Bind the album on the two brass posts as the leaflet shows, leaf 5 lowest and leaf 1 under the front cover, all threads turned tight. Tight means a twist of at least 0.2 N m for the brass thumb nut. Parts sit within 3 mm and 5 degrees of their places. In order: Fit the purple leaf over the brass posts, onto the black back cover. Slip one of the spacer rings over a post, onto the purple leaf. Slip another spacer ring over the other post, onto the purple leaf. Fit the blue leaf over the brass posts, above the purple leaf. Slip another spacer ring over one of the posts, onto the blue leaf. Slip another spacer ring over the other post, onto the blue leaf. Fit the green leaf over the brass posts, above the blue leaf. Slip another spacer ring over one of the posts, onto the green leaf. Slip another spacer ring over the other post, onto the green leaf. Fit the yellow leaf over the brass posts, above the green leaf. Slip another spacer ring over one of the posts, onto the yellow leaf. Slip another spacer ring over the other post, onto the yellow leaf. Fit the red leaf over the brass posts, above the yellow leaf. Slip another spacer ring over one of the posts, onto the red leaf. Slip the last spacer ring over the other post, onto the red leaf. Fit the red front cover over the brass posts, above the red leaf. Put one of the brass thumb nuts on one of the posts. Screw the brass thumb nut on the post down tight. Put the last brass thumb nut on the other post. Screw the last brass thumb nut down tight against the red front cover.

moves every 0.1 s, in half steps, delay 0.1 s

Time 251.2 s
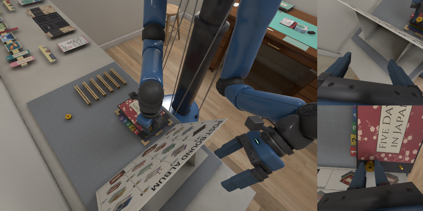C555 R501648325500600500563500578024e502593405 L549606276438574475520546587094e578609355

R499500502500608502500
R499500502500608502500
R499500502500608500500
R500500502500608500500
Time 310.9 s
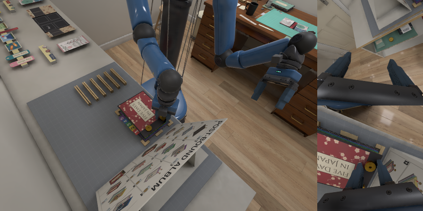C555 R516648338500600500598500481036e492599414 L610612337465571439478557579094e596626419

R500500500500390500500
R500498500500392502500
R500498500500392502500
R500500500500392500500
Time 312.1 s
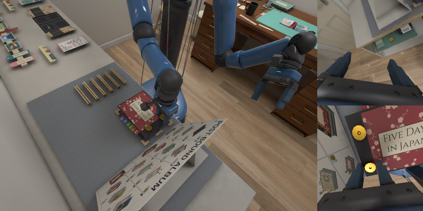C555 R516648338500600500425500566036e492599414 L610612337465571439478557579094e596626419

R498498500500392500500
R498498500500398500500
R500500500500438500500
R500500500500480500500
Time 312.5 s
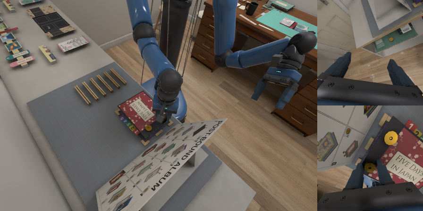C555 R516648338500600500400500501036e492599414 L610612337465571439478557579094e596626419

hold
R500500500500500500479
hold
hold
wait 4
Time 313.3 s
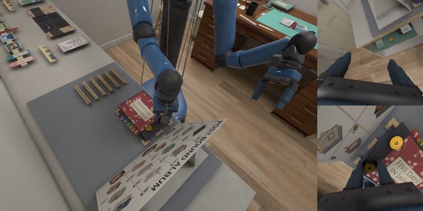C555 R516649338500600500400500492036e492599414 L610612337465571439478557579094e596626419

hold
hold
hold
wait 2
R500498500500546500500
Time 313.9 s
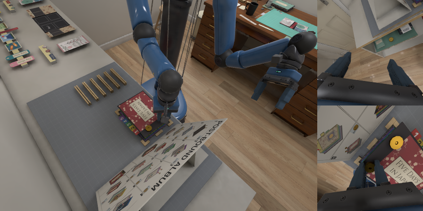C555 R516649338500600500400500492025e492599414 L610612337465571439478557579094e596626419

R498498500500592500500
R500498500500608500500
R500498502500608500500
R500498500500608500500
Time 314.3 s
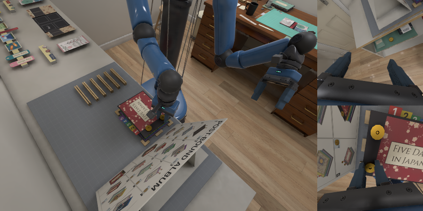C555 R516649338500600500417500555025e492599414 L610612337465571439478557579094e596626419

R500498500500608500500
R500500500500608500500
R500500500500608500500
R500500500500608500500
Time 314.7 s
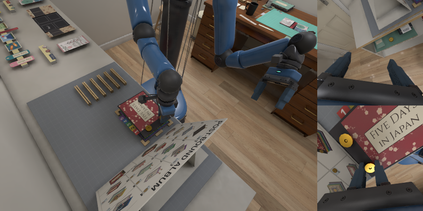C555 R516649338500600500495500600025e492599414 L610612337465571439478557579094e596626419

R502500500500608500500
R502500500500610500500
R500500498500610500500
R500500498500608500500
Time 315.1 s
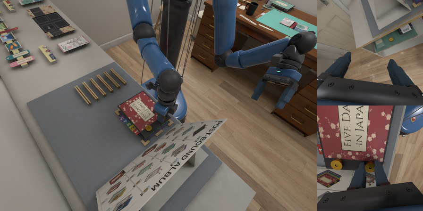C555 R516649338500600500563500578024e492599414 L610612337465571439478557579094e596626419

R500500498500608500500
R500500498500608500500
R500500498500608500500
R500500498500608500500
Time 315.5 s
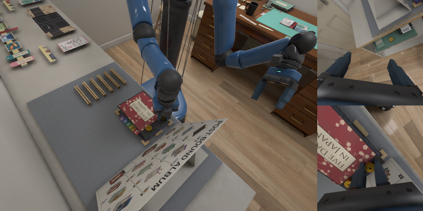C555 R516649338500600500600500506024e492599414 L610612337465571439478557579094e596626419

R500500498500610500500
R500500498500608500500
R498500499500608500500
R498500499500608500500
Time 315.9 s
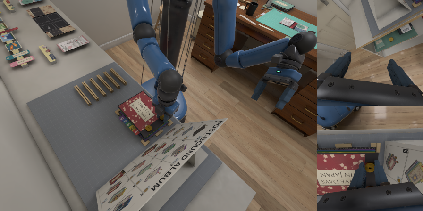C555 R516649338500600500564500423024e492599414 L610612337465571439478557579094e596626419

R498500499500608500500
R498500499500610500500
R498500499500610500500
R498500499500608500500
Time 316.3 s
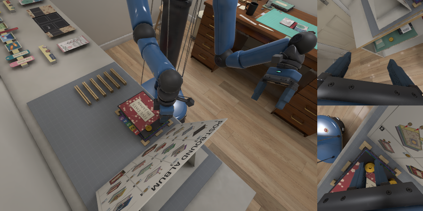C555 R516649338500600500496500400024e492599414 L610612337465571439478557579094e596626419

R498500499500608500500
R498500499500608500500
R498500500500602500512
R498500500500562500500
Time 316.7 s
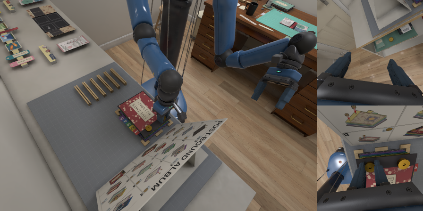C555 R516649338500600500424500435024e492599414 L610612337465571439478557579094e596626419

R498500500500520500500
R498500500500504500500
R500500500500492500500
R500500500500454500500
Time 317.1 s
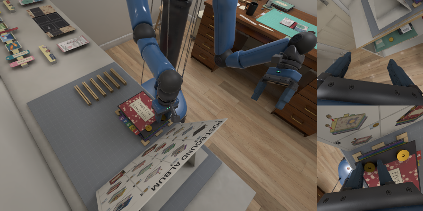C555 R516649338500600500414500448036e492599414 L610612337465571439478557579094e596626419

R500498500500416500500
R500498500500398500500
R500498500500396500500
R500500502500396500500
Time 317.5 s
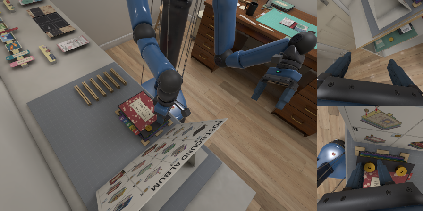C555 R516649338500600500460500408036e492599414 L610613337465571439478557579094e596626419

R500500502500394500500
R500500500500394500500
R500498500500396500500
R500498500500396500500
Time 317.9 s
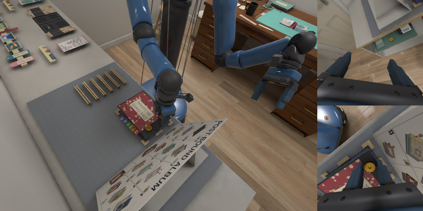C555 R516649338500600500539500408036e492599414 L610612337465571439478557579094e596626419

R500500500500394500500
R500500500500394502500
R498500500500396502500
R500498502500396500500
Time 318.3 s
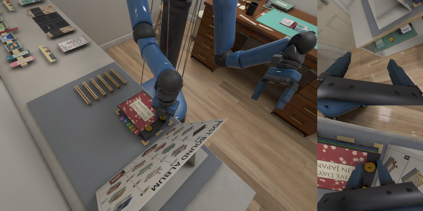C555 R516649338500600500594500465036e492599414 L610612337465571439478557579094e596626419

R500498502500394500500
R500500500500394500500
R500500500500396500500
R500498500500396500500
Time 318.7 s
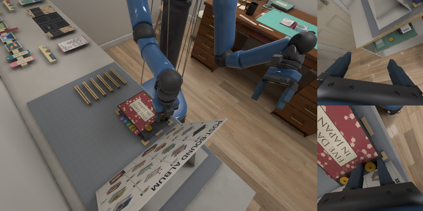C555 R516649338500600500590500544036e492599414 L610612337465571439478557579094e596626419

R500498500500396500500
R498500500500394500500
R498500500500394502500
R500500502500396502500
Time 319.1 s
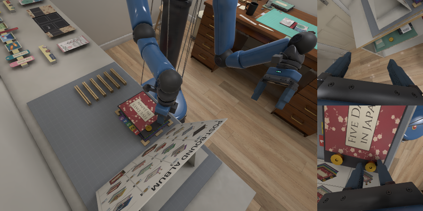C555 R516649338500600500520500598036e492599414 L610612337465571439478557579094e596626419

R502498501500396500500
R500498500500394500500
R500498500500396500500
R500500500500396500500
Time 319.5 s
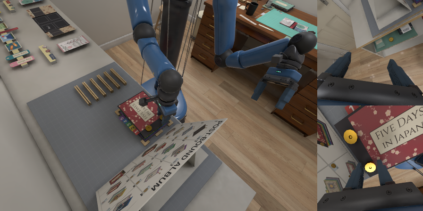C555 R516649338500600500452500588036e492599414 L610612337465571439478557579094e596626419

R500500500500402500500
R500500500500440500500
R500498500500480500500
hold
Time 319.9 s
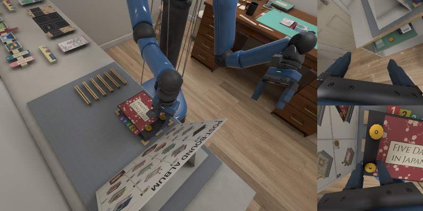C555 R516649338500600500412500548036e492599414 L610612337465571439478557579094e596626419

R498498500500500500479
hold
hold
hold
hold
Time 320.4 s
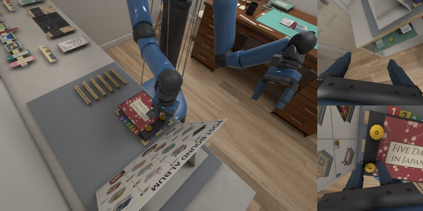C555 R516648338500600500412500548031e492599414 L610612337465571439478557579094e596626419

R500500502
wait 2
R500500502500534500500
R500500500500566500500
R500500500500576500500
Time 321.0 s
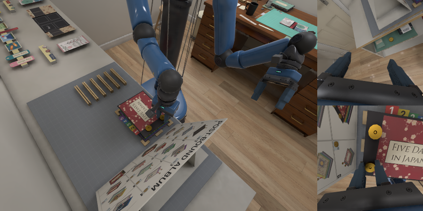C555 R516648338500600500418500557026e492599414 L610612337465571439478557579094e596626419

R500500500500578500500
R502500500500578500500
R502500500500578500500
R502500500500578500500
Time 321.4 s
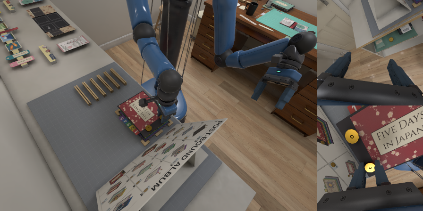C555 R516648338500600500464500593026e492599414 L610612337465571439478557579094e596626419

R502500500500578500500
R502500500500578500500
R502500500500576500500
R501500498500576500500
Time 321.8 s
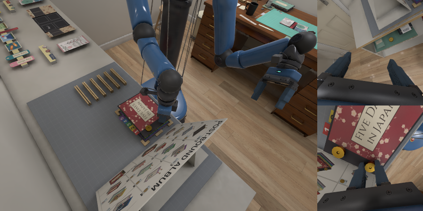C555 R516648338500600501523500597026e492599414 L610612337465571439478557579094e596626419

R501500498498576500500
R501500498498562500500
R501500498498548500500
R501500498498542500500
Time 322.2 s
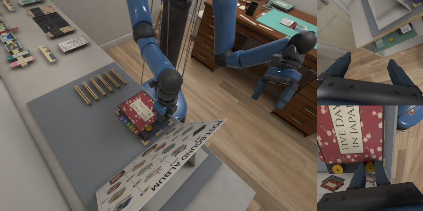C555 R516648338500600501570500571026e492599414 L610612337465571439478557579094e596626419

R501500498498540500500
R501500496498540500500
R501500496498542500500
R499500496498542500500
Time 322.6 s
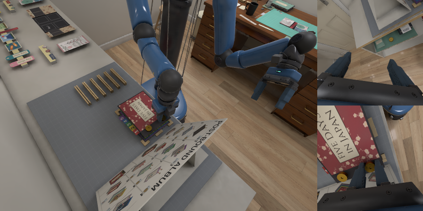C555 R516648338500600501589500546026e492599414 L610612337465571439478557579094e596626419

R499500496498540500500
R499500496498542500500
R499500496498542500500
R499500496500542500500
